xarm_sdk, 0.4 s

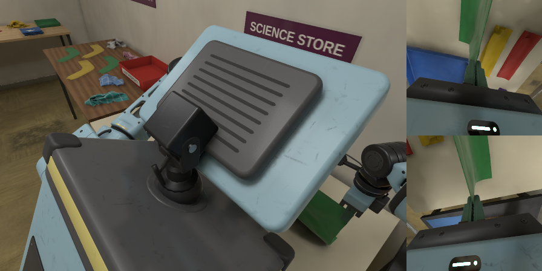R 518 -193 188, 1 0 -100, 100 -5 1, 2. L 530 42 208, 0 0 -100, -100 6 0, 2. Base. Camera 0 -194 714, 53 58 -62, 75 -66 2
right.set_servo_cartesian([518.2, -192.6, 187.9, 179.7, -0.2, 87.1])
right.set_gripper_position(15)
left.set_servo_cartesian([530.0, 41.9, 208.0, -180.0, 0.2, -93.3])
left.set_gripper_position(15)
base.move(0.0, 0.0, 0.0)

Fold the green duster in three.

right.set_servo_cartesian([509.0, -192.7, 180.8, 179.7, -0.2, 88.0])
right.set_gripper_position(23)
left.set_servo_cartesian([515.1, 42.5, 196.2, -180.2, 0.1, -91.9])
left.set_gripper_position(23)
